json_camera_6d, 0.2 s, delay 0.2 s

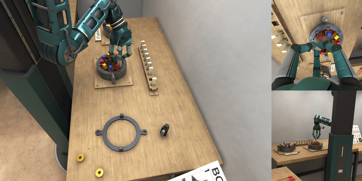R -75 -159 809, -10 60 79, -87 -45 23, 6, tips 0 -11 151, 10 6 151, -10 6 151. Base. Camera 665, 5 -62 -78
{"arm": {"position": [-0.075, -0.159, 0.809], "rotation": [-0.490, 0.664, -0.564, -0.866, -0.446, 0.227], "gripper": 0.006, "thumb": [0.000, -0.011, 0.151], "index": [0.010, 0.006, 0.151], "middle": [-0.010, 0.006, 0.151]}, "base": [0.000, 0.000, 0.000]}

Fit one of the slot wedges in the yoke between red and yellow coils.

{"arm": {"position": [-0.077, -0.155, 0.815], "rotation": [-0.490, 0.664, -0.565, -0.866, -0.447, 0.226], "gripper": 0.000, "thumb": [0.000, 0.003, 0.143], "index": [-0.012, -0.007, 0.136], "middle": [0.011, -0.006, 0.136]}, "base": [0.000, 0.000, 0.000]}
